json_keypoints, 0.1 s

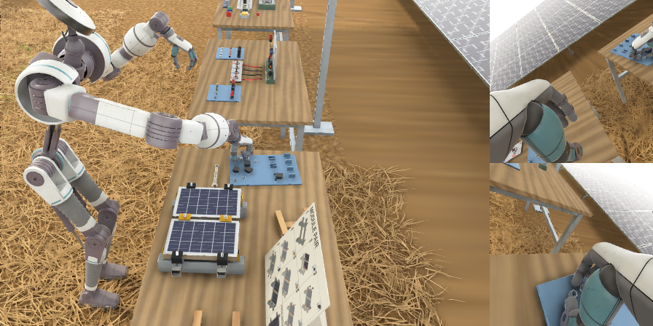R 767 85 7, 0 0 -100, 69 73 0, 11, tips 25 36 134, 26 80 135, 8 54 93. L 444 524 291, 0 1 -100, -100 0 0, 40, tips 21 -28 153, 33 -89 155, 9 -88 155. Base. Camera 807 -1739 1232, -1 83 -56, 100 3 2
{"right": {"points": [766.9, 84.6, 127.0, 756.5, 73.7, 7.0, 777.7, 96.1, 7.1], "thumb": [24.5, 36.0, 133.6], "index": [26.0, 79.9, 134.8], "middle": [8.4, 54.5, 92.8]}, "left": {"points": [443.7, 523.0, 410.6, 414.3, 523.8, 290.5, 474.2, 523.7, 290.7], "thumb": [21.0, -28.1, 153.2], "index": [33.4, -88.8, 154.7], "middle": [8.6, -88.1, 154.7]}, "base": [0.0, 0.0, 0.000]}

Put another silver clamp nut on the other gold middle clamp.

{"right": {"points": [766.9, 84.7, 125.0, 756.5, 73.6, 4.9, 777.7, 96.0, 5.0], "thumb": [24.6, 36.0, 133.7], "index": [26.3, 80.7, 135.2], "middle": [8.4, 54.5, 93.0]}, "left": {"points": [444.1, 523.0, 410.3, 414.8, 523.7, 290.1, 474.5, 523.6, 290.4], "thumb": [21.1, -28.2, 153.2], "index": [33.4, -89.0, 154.8]}, "base": [-0.1, 0.0, 0.000]}
